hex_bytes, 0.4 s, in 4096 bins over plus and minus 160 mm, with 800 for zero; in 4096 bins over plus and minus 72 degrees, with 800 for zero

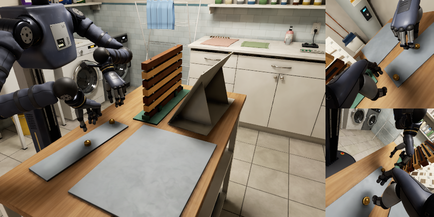R -297 466 773, 1 100 0, 23 0 97, 38, tips 15 20 124, 23 73 126, 6 74 125, -10 40 66, -22 39 59. L -224 454 948, -3 100 -5, -71 1 71, 38, tips 15 -20 124, 24 -73 125, 6 -73 125, -10 -40 66, -22 -39 59. Base. Camera 550, -1 46 89, 100 1 0

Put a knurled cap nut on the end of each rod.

82F6F48457F97FC7D29A48008008008008008008008008008008008008008008009A67B18E57E97B97A69B9800800800800800800800800800800800800800800800800800800
